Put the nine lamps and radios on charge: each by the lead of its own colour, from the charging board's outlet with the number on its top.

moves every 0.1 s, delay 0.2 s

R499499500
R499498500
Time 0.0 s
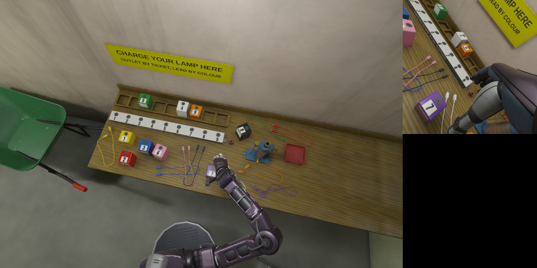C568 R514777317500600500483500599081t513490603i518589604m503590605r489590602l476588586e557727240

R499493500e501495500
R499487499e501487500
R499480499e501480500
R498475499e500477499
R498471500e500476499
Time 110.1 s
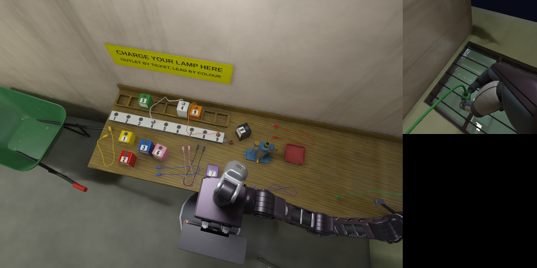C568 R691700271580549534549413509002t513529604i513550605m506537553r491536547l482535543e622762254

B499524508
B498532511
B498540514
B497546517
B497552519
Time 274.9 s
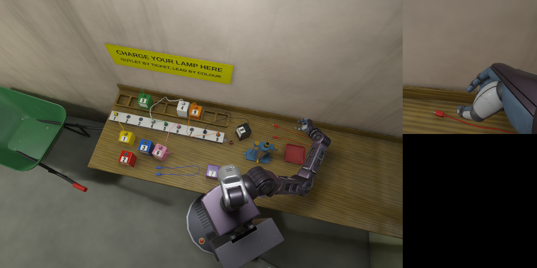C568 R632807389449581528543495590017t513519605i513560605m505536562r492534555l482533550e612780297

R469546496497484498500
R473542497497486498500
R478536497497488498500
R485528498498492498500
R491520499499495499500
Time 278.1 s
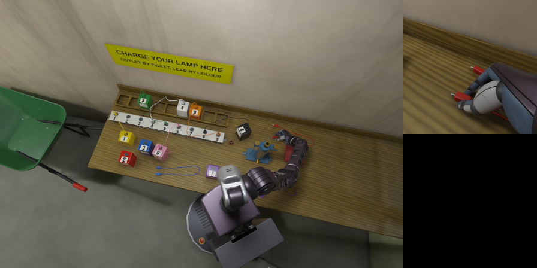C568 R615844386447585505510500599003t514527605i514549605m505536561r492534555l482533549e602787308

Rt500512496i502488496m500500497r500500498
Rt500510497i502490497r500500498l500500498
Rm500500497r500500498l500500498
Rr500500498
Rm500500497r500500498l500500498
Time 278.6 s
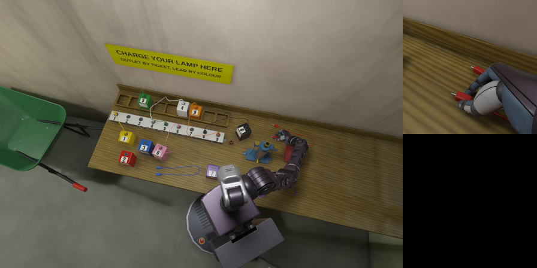C568 R615844386447585506510500599003t514528605i514549606m505537556r492534551l482533546e602787308

R498493500499499499500
R497481501498498498500m500501498r500501498l500501498
R497464503499497495500
R495450505501494492500t500511497i502488496m500501499
R494441506504492490500t500513496i502486495r500501499l500501499
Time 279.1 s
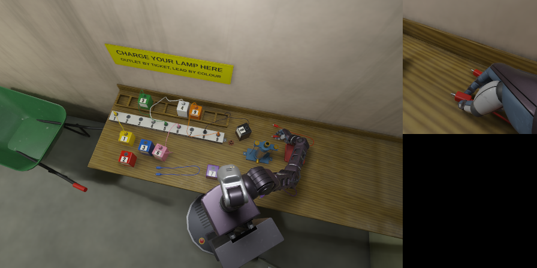C568 R614837386450586503508501600003t514528605i514550606m506537553r492534548l482534544e605786305

R493439506505491489500t501515495i502484494
R493439507506490489500t501518494i502483493
R493439507507490489500t502520493i503481492r499501499
R493440507508491490500t502522491i504480490
R493439506508491490500e516477503
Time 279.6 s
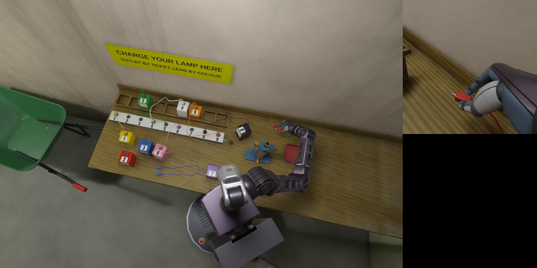C568 R612808389466594505492492599003t514528605i513549606m506538553r492536547l482535543e613777301

R493439506508491490500e520470503
R493440506509491491500t503521492i503480491e518470505
R493440506510491491500e516470506
R493440506510491491500e513471508
R492441506510492492500e510475511
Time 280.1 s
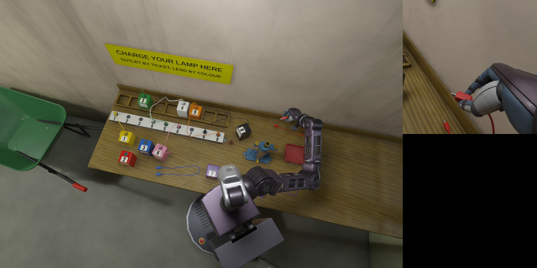C568 R610778393481597516475479595003t514528605i513549605m506538553r491536547l482535543e622764302

R493441507510493492500e507479514
R493440507511493492500e507475513
R493441506511493493500e506475514
R493440506512493494500e504476516
R494441506512493494500
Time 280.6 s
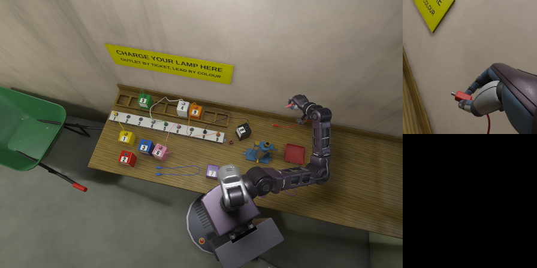C568 R607749396491594532460467586003t514528605i513549605m506538553r491536547l482535543e626751308

R494441506512494494500
R494441506512494495500
R492441505512494495500
R491441505512494496500
R484444503512493495500
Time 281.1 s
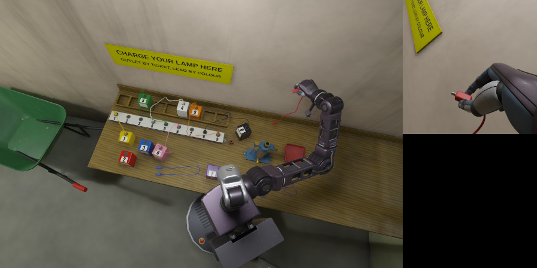C568 R605719400494587549448455572003t514528605i513549605m506538553r491536547l482535543e625741319

R473449500512491494500
R461458495512489493500
R450470490510487493500
R444480487509485492500
R442486487509485492500
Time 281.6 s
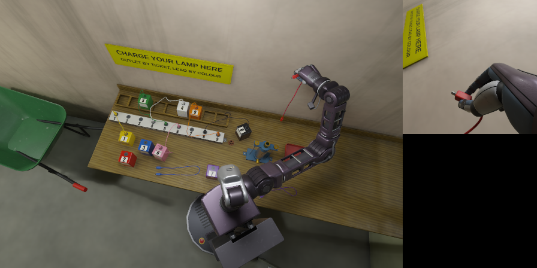C568 R591696399492576564433449553003t514528605i513549605m506538553r491536547l482535543e622731328

R442488487509485493500
R441489486509485494500
R443489486509485495500
R443489486510485495500
R443489486511484496500
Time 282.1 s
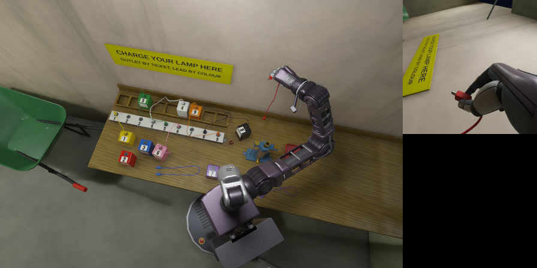C568 R560689391482566573416452523002t515528605i513549605m506538553r491536547l482535543e620724332

R442489486511484496500
R442489486511484497500
R442489486511485498500e487483515
R443489486511485500500
R443489486511485501500
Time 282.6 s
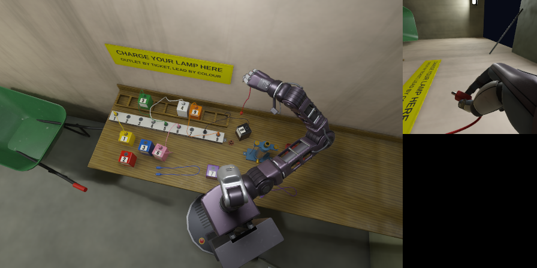C568 R534684385467554578411455494002t515528605i513549605m506538553r491536547l482535543e614715338

R443489486512485501500
R443489486512485502500
R443489487511485503500e475483519
R443490487510486504500e472484520
R442490487509487505500e468484520
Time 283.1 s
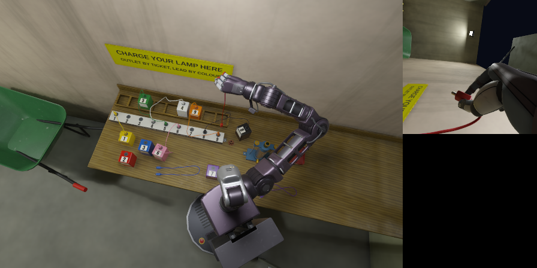C568 R506678378447538576418456464002t515528605i513549605m506538553r491536547l482535543e604705346

R442489486508489507500
R451491488504493507500
R469494491500500506500e481487506
R486497495497504504500e491493502
R497498497498503503500t500514495i503485494e497497500
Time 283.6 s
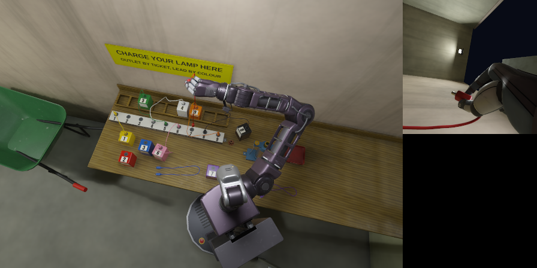C568 R481673372434525570428453449002t515528605i513549605m506538553r491536547l482535543e589696353

R500498498t499509497i502490497
hold
hold
hold
hold
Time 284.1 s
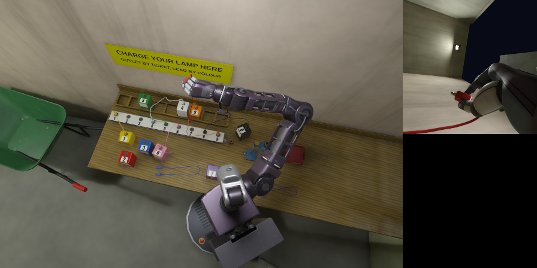C568 R481673371435525571428450452003t514528605i514550606m506538553r491536547l482535543e588695353

R499500498
R499500497
hold
hold
hold
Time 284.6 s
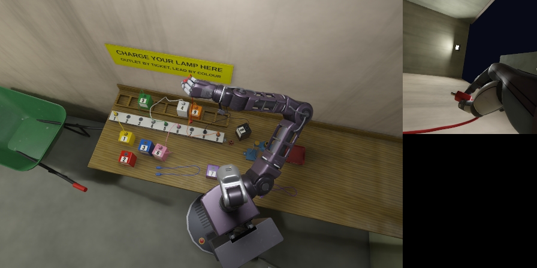C568 R481673371435525572428450452003t514528605i514550606m506538553r491536547l482535543e588695353

hold
B501501500
B503505500
B506512500
B510520500
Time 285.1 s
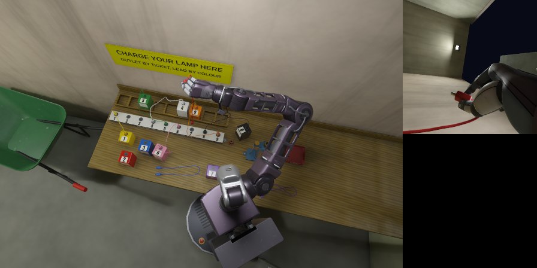C568 R480673371435525572428450452003t514528605i514550606m506538553r491536547l482535543e587695354

B514527500
B517534500
B520539500
B523545500
B526550499
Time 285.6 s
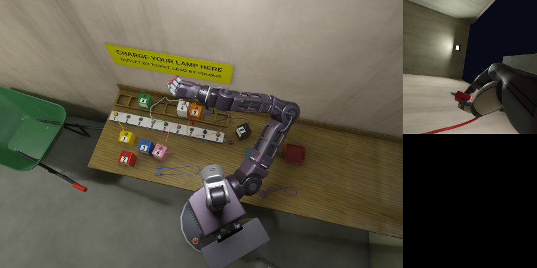C568 R463673370435525571428450452003t514528605i514550606m506538553r491536547l482535543e570695353

Rt501509497i501489496 B529555499
B531558500
B532561500
B532563500
B534565500
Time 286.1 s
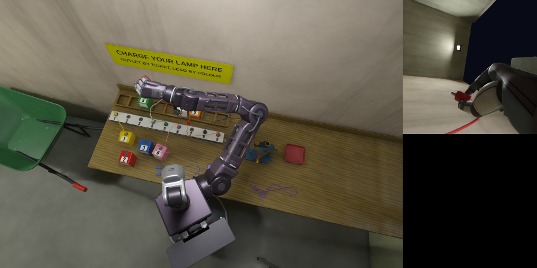C568 R430673370435525572428450452004t515527605i513549605m506538553r491536547l482535543e537695353

B535567500
B534566499
B533564499
B533563500
B531559500
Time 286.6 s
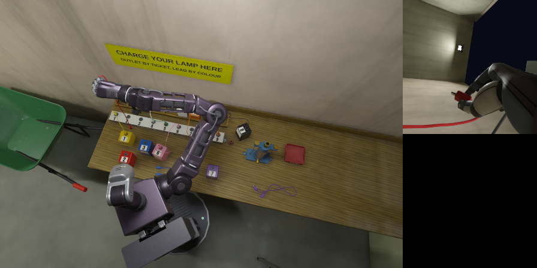C568 R392673370435525572428450452004t515527605i513549605m506538553r491536547l482535543e499695352

B529556500
B527553499
B524547500
B522543500
B519536500
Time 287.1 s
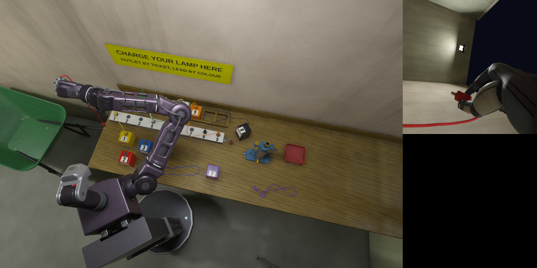C568 R357673370435525572428450452004t515527605i513549605m506538553r491536547l482535543e467696352

B516530500
B512523500
B508515500
B505508500
hold
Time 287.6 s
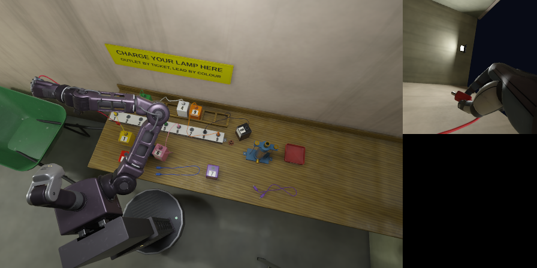C568 R342673370435525572428450452004t515527605i513549605m506538553r491536547l482535543e451696352

Rt499510497
hold
hold
hold
hold
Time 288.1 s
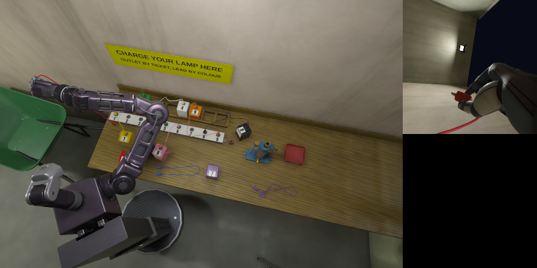C568 R343673370435525572428450452004t514527605i513549605m506538553r491536547l482535543e450695352

hold
hold
hold
hold
hold
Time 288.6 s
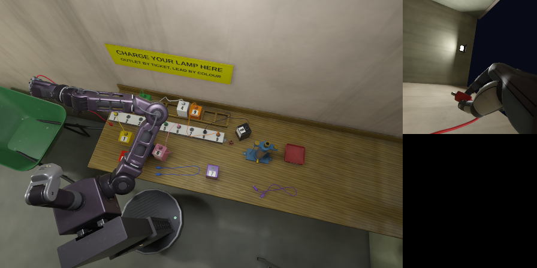C568 R343673370435525572428450452004t514527605i513549605m506538553r491536547l482535543e450695352

hold
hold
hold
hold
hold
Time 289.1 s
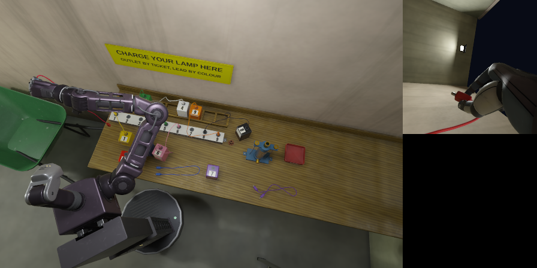C568 R342673370435525572428450452004t514527605i513549605m506538553r491536547l482535543e450695352

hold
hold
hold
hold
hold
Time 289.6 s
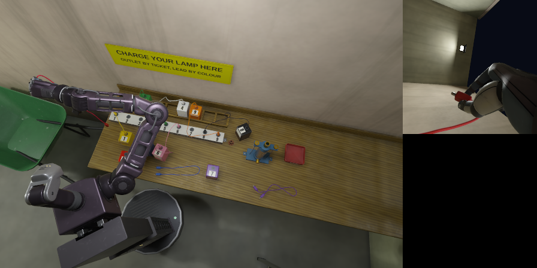C568 R342673370435525572428450452004t514527605i513549605m506538553r491536547l482535543e450695352

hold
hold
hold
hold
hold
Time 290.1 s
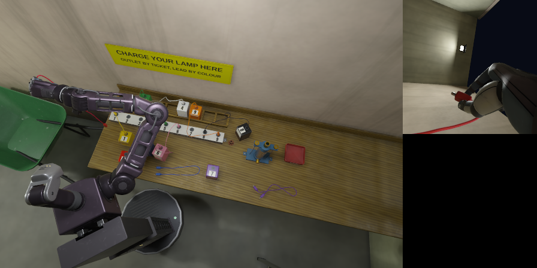C568 R342673370435525572428450452004t514527605i513549605m506538553r491536547l482535543e450695352

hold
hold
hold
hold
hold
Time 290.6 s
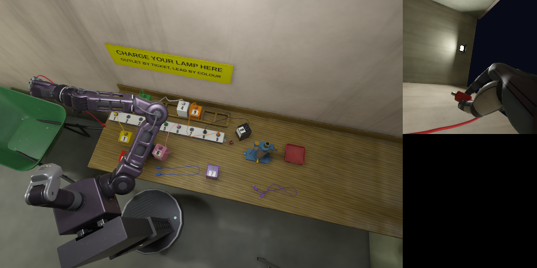C568 R342673370435525572428450452004t514527605i513549605m506538553r491536547l482535543e450695352

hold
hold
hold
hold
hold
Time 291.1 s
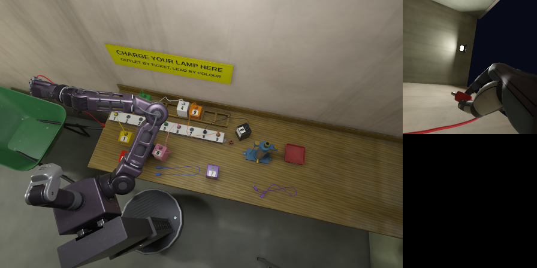C568 R342673370435525572428450452004t514527605i513549605m506538553r491536547l482535543e450695352

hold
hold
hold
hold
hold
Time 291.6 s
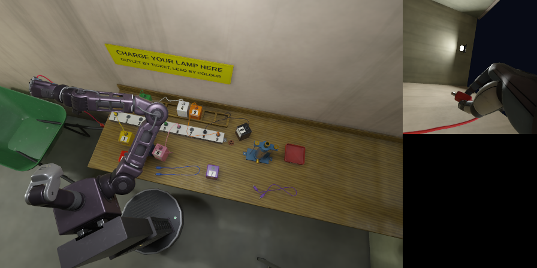C568 R342673370435525572428450452004t514527605i513549605m506538553r491536547l482535543e450695352

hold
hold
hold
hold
R495511495
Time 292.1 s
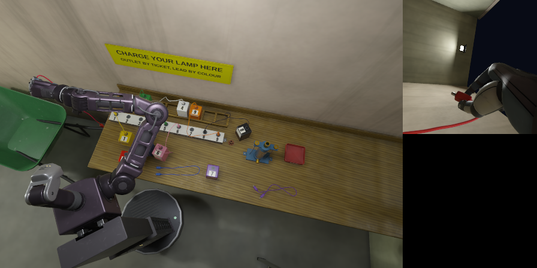C568 R342673370435525572428450452004t514527605i513549605m506538553r491536547l482535543e450695352

R491524492e499507504
R486539488e497510507
R484548486e494512509
R482553486t499512496i502487495e490515513
R481554489t500514496i503485494e486515514
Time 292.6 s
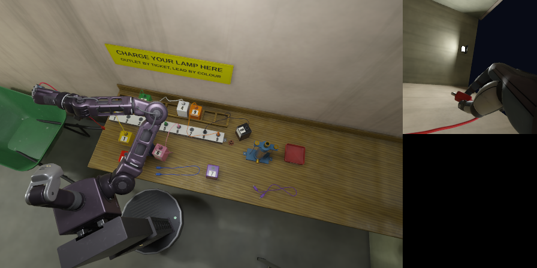C568 R338689365435525572428450452004t514527605i513549605m506538553r491536547l482535543e448699355

R480554493t500516495i503483493e483514514
R480555497t501518494i503482492e480515514
R480554500t501520493i503480491e478515514
R480553502t502521492i503479490e476513513
R482546502e476505509
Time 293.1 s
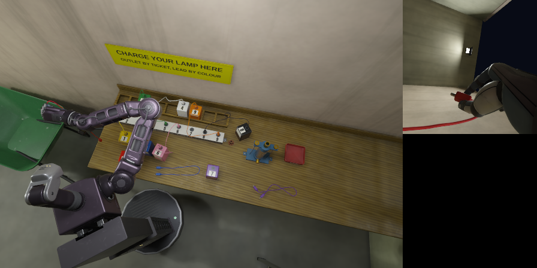C568 R329713363435525572428450452002t512528605i519548605m506538553r491536547l482535543e439706362

R486536501t506521492e479500506
R492519500e488499503
Re495499501
Rt502516495i503486495
R500499498t500510497i501491497
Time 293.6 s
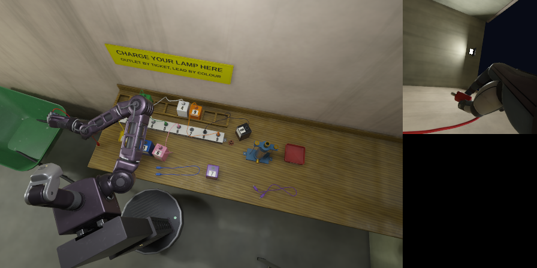C568 R324728364435525572428450452003t515527605i513548605m506538553r491536547l482535543e430708364

Ri501491497
hold
hold
R499499499
hold
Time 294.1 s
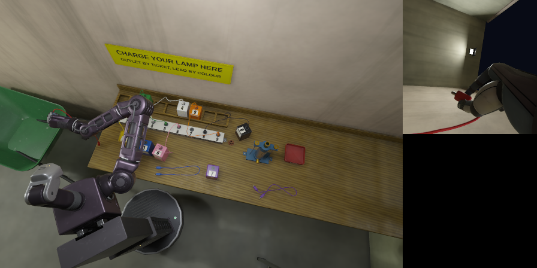C568 R324728364435525572428450452004t515527605i513549605m506538553r491536547l482535543e430708364

hold
hold
hold
R500500500 B500500501
R501500501 B499500502
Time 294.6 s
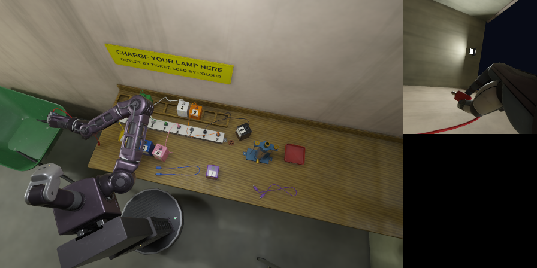C568 R324728364435525572428450452004t515527605i513549605m506538553r491536547l482535543e430708364

R503500502500501500500 B499501504
R504500502 B499501506
R505499503500502500500 B499501507
R506500504500502500500 B498501508
R508500506500502500500 B497502510
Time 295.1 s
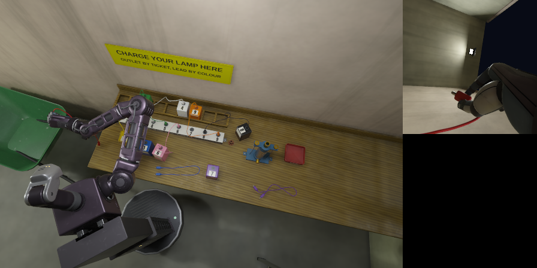C568 R324728365435525572428450452004t515527605i513549605m506538553r491536547l482535543e431708364

R509500506500502500500 B497502511
R509499507500503500500 B497502512
R510499508501503500500t499510497i502490496 B497502514
R512500510501504500500 B497503515
R513500511500504500500 B497503516
